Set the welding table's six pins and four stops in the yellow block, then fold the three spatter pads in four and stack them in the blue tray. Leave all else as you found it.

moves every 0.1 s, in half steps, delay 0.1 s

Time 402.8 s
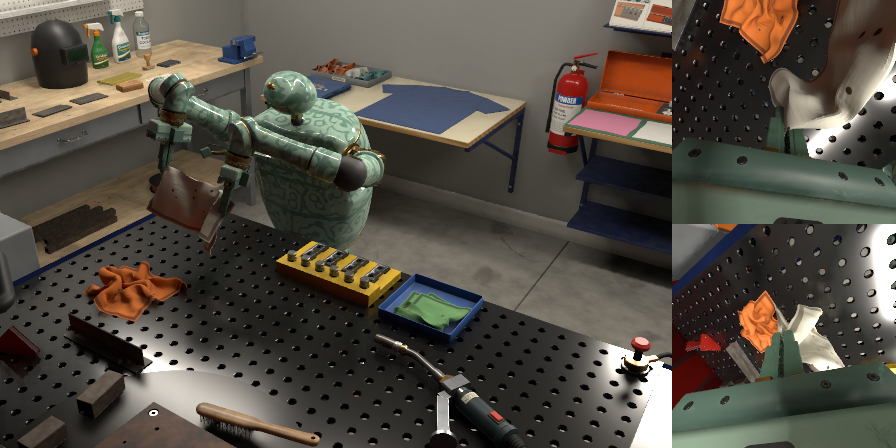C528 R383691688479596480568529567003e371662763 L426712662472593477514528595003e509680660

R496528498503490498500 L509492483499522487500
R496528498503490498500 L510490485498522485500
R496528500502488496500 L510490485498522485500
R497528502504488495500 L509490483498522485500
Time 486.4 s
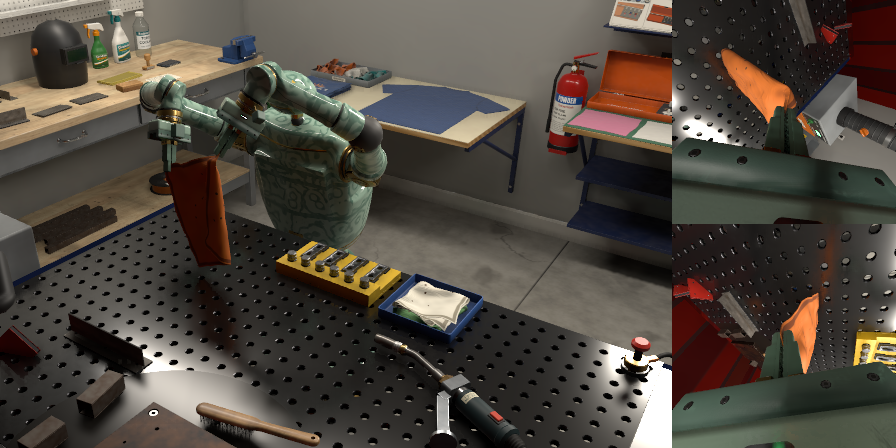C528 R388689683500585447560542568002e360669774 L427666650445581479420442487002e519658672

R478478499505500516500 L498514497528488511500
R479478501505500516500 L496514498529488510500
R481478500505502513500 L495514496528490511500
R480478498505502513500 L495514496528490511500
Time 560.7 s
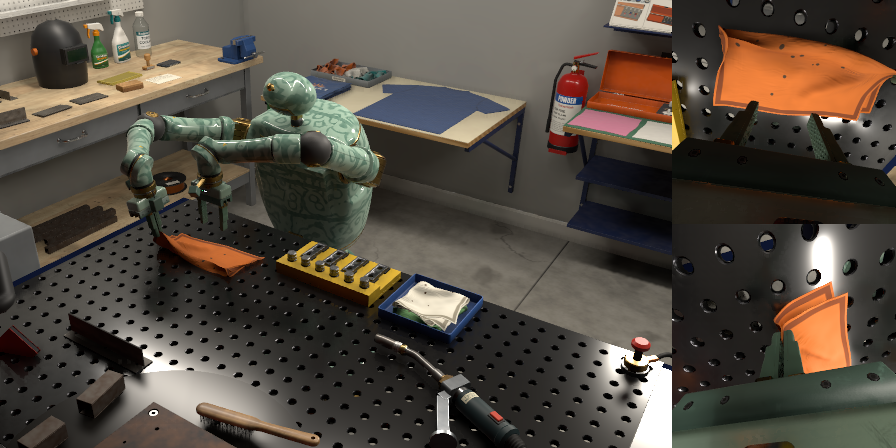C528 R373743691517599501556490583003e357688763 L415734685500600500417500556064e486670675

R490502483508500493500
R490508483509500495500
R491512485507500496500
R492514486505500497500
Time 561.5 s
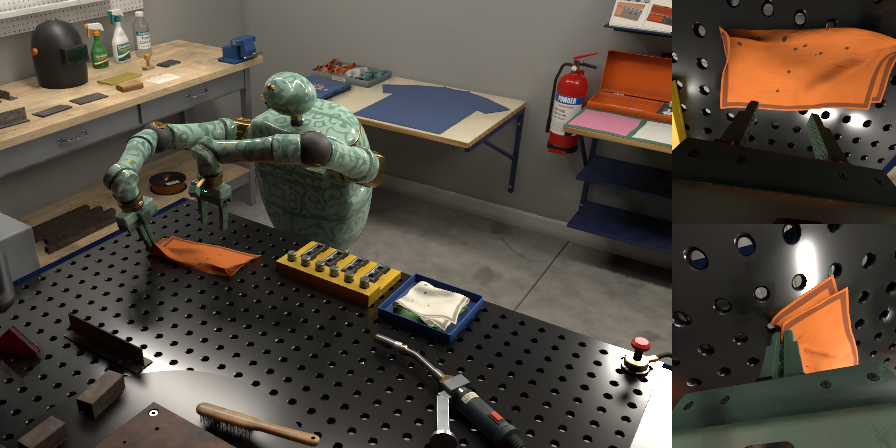C528 R369748684524596511554478581003e364691751 L415734685500600500417500556064e486670675

R497522495
R498518497
R499514498
R501510497
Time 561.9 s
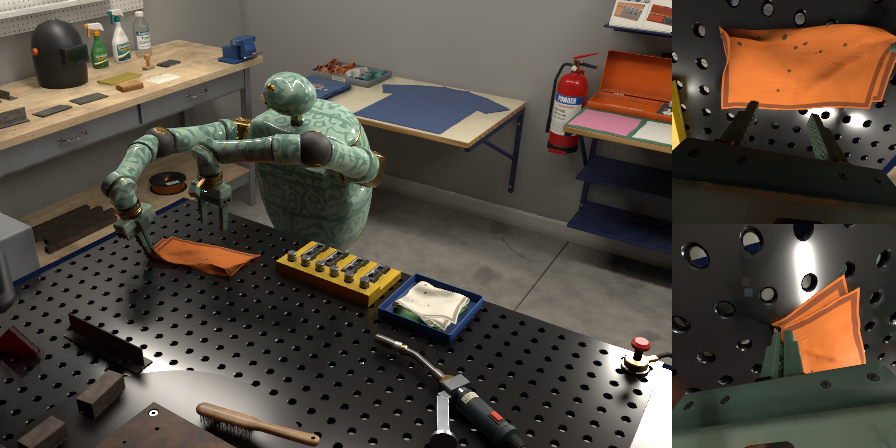C528 R368752682525596512554476581003e366694748 L415734685500600500417500556064e486670675

hold
R500500500
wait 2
R501498502502500499515
hold
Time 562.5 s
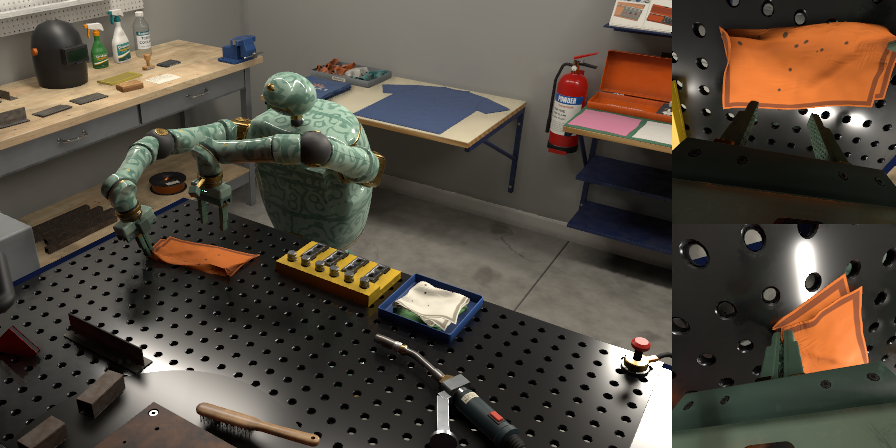C528 R368753682525596512554476581003e366695747 L415734685500600500417500556064e486670675

R501500502500500500500
hold
hold
R498492497
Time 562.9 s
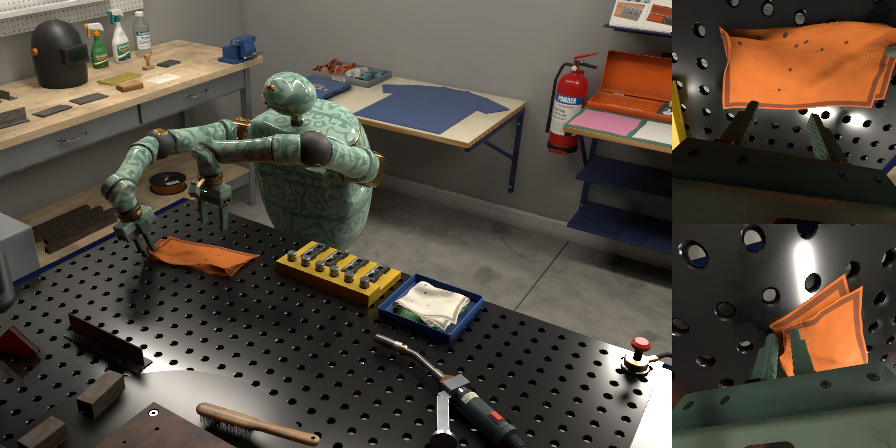C528 R368753682525596512554476581018e366696747 L415734685500600500417500556064e486670675

R492486491497500502506
R487474489492500507500
R483462491484500512500
R486450504479500512500
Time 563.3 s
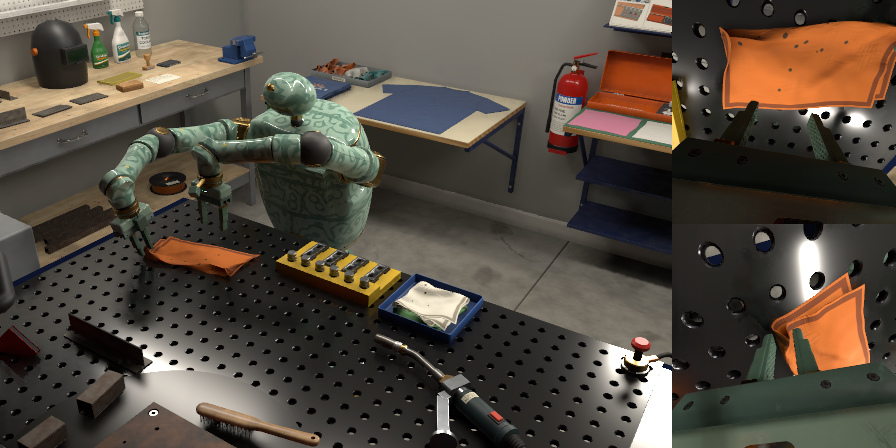C528 R366749680522597508555481581024e367694747 L415734685500600500417500556064e486670675

R488444519479500512516
R492446533481500511500
R492452542485500509500
R495460550488500507500
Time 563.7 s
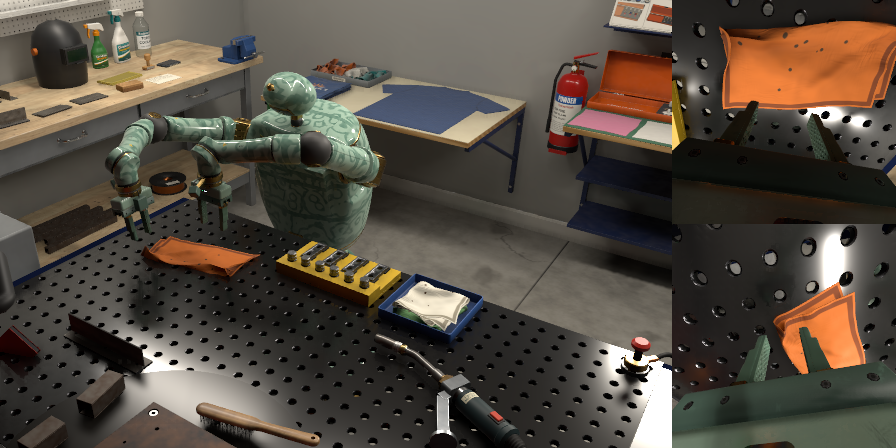C528 R364739685513599494556498583040e360687759 L415734685500600500417500556064e486670675

R494466557491500505500
R496470560492500502500e475482571
R496472560494500501500
R498472559494500501500
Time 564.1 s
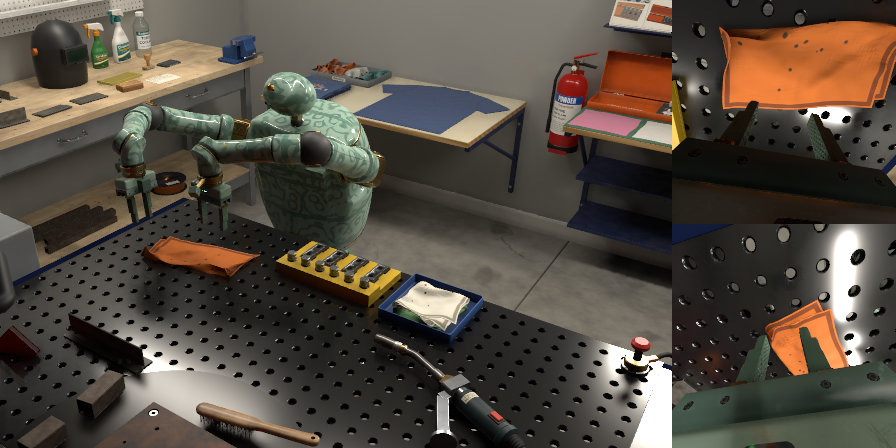C528 R362732697509599486556507583040e353683775 L415734685500600500417500556064e486670675

R498472559494500501500
R497472562494500501500
R497472562495500503500
R497474558495500503500
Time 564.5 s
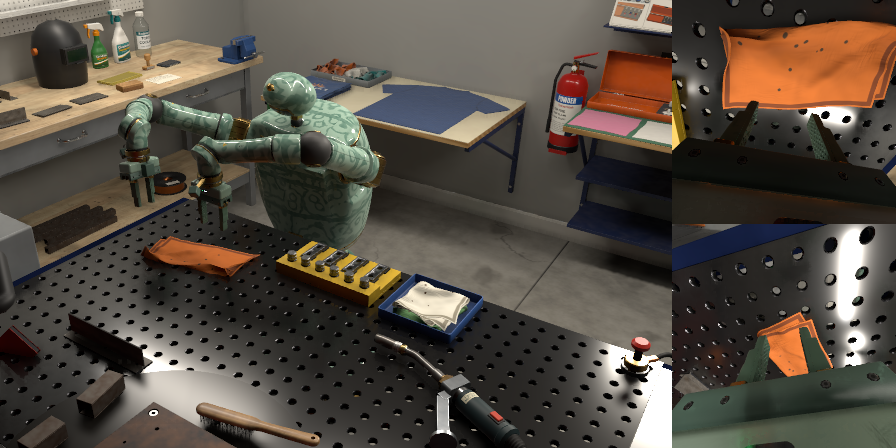C528 R362726709507598480556513582040e350682790 L415734685500600500417500556064e486670675

R497478550495498503500
R497482541497498502500
R498486532498500501500
R500490519
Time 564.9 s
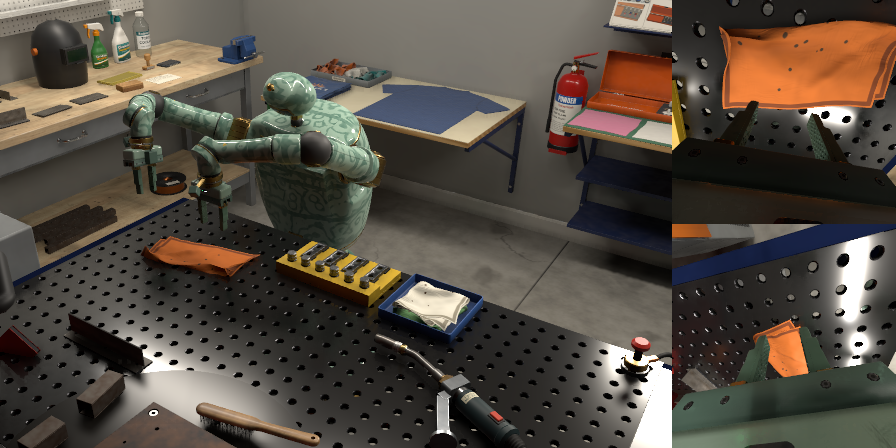C528 R361722719505597477555517582040e349683802 L415734685500600500417500556064e486670675

R500494507500500500500
R501498502
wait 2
L497502499500498500500
L492508498500494500500
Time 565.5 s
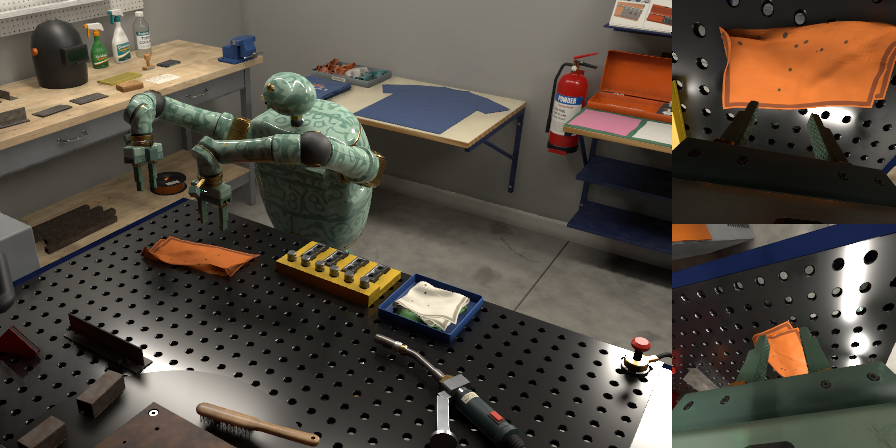C528 R361721721505597476555517582040e349683804 L415734685500600500417500556064e486670675

L486516497500492500500
L481522495501490502500
L476526491501486502500
L473530490500484500500
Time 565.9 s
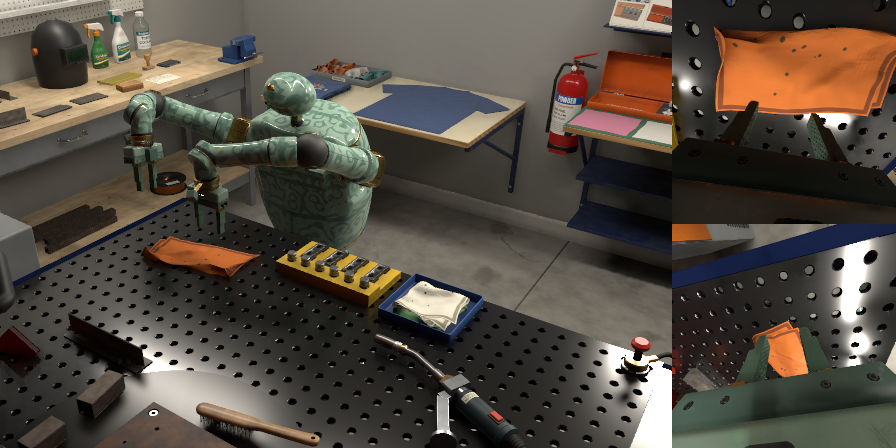C528 R361721721505597476555517582040e349683804 L412737684500600500414500552064e483672675

L473532490500484500500
L474532492498484501500
L477536493498488501500
L481538495498492501500
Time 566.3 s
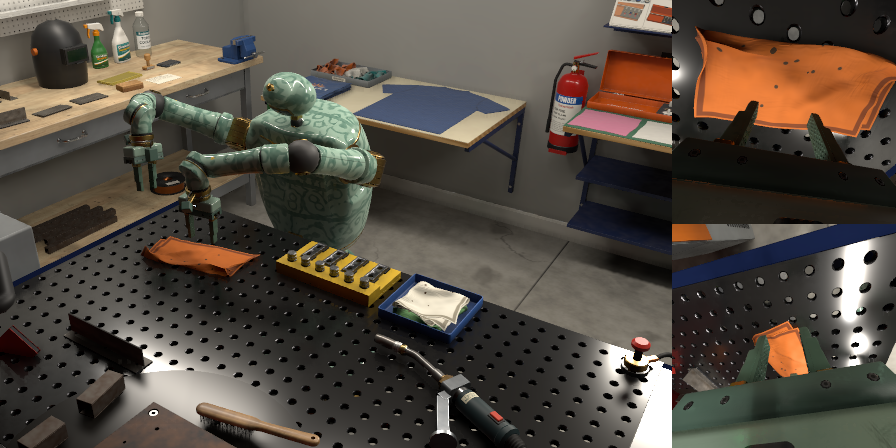C528 R361721721505597477555517582040e349683804 L407744682500600500409500541064e478677677

L487538498
L493536500501498502500
L497530499
L498522501
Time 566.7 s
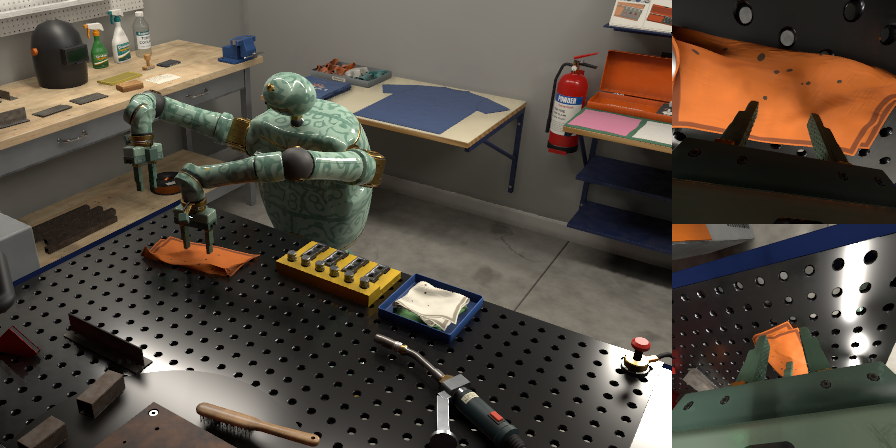C528 R361721721505597476555517582040e349683804 L403752681500600500407500537064e474682677

L500512500
hold
hold
L501498502
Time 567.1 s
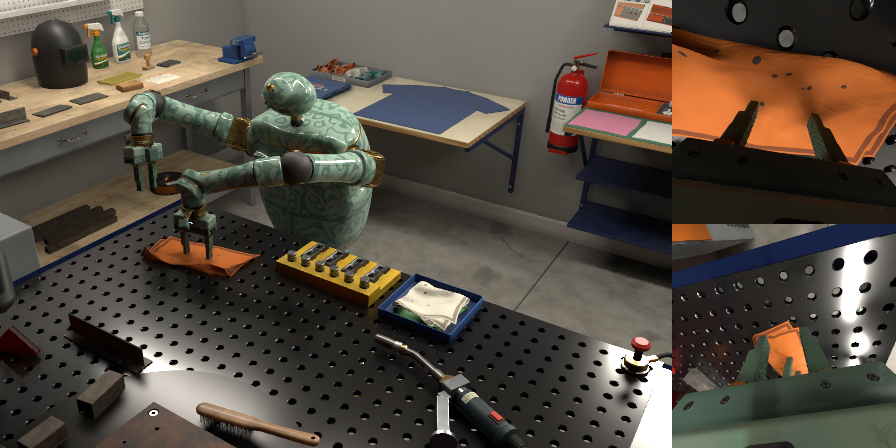C528 R361721721505597476555517582040e349683804 L403756681500600500407500537064e474684677

L501500502
L501504502
L501508502
L500508500500500500486
L500504500
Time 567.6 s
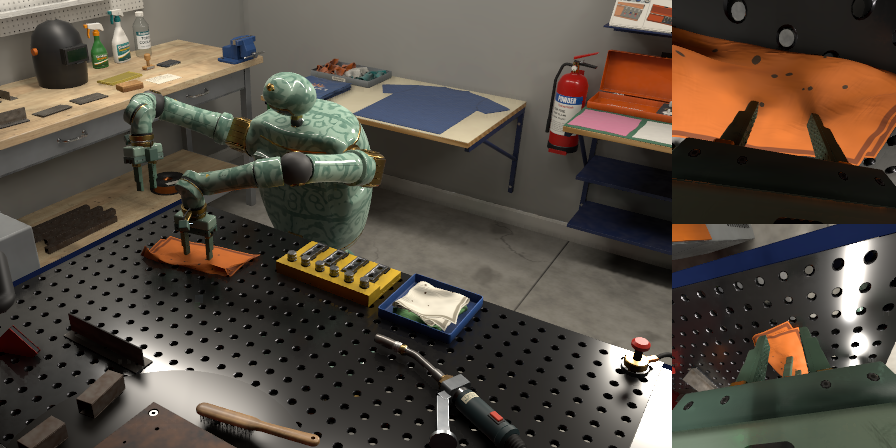C528 R361721721505597476555517582040e349683804 L403757681500600500407500537064e473685677

L501506502
hold
L501506502500500500490
L501508502500500500490
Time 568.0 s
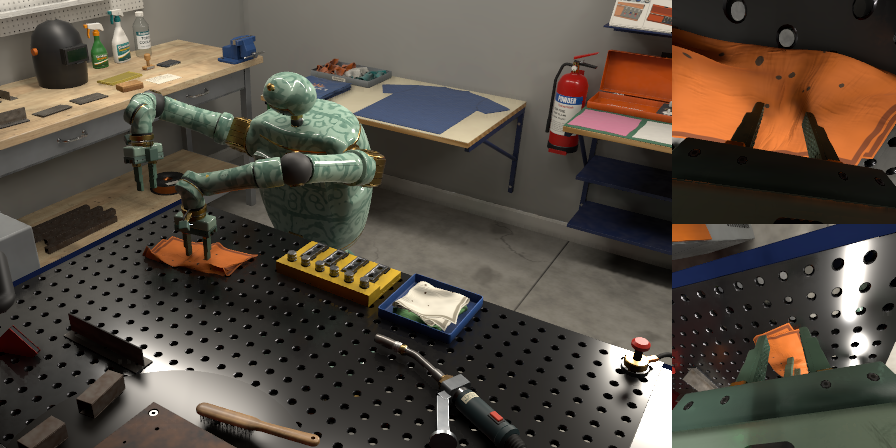C528 R361721721505597476555517582040e349683804 L403757681500600500407500537050e473685677

L500508500500500500495
hold
L501508502500500500490
L501508502500500500490
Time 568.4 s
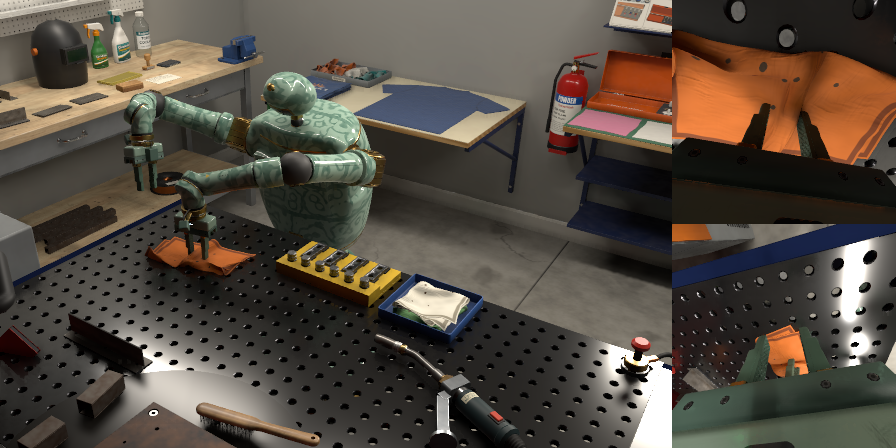C528 R361721721505597476555517582040e349683804 L403757681500600500407500537035e473685677

L500508500500502500496
hold
L501506502501500502490
L501508502501500502490
